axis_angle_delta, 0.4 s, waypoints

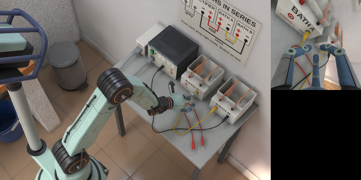R 574 -140 938, 80 -28 -53, -4 -91 42, 27, tips 0 -21 146, 19 11 147, -19 11 146. Base. Camera -132 -551 2391, 33 39 -86, 71 -70 -4

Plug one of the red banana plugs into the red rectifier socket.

position: -1.7 -3.2 -0.3; rotation: 0.05 0.10 -0.99 25.8; gripper: 2.7; thumb: 0.0 -0.1 0.0; index: 0.0 0.1 0.0; middle: 0.0 0.0 0.0
